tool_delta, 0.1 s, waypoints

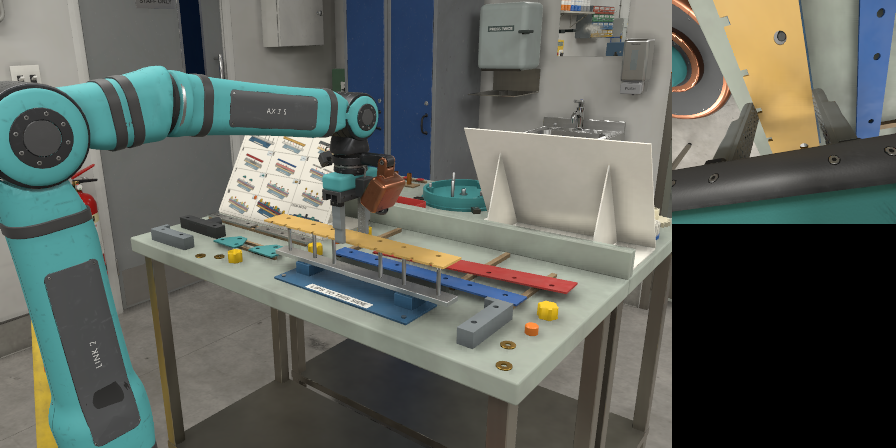R 21 355 1086, 0 100 -1, 67 0 74, 57. Base. Camera 477, -1 30 96, 100 3 0

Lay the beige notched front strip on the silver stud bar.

R500501515500500500490 B500501500
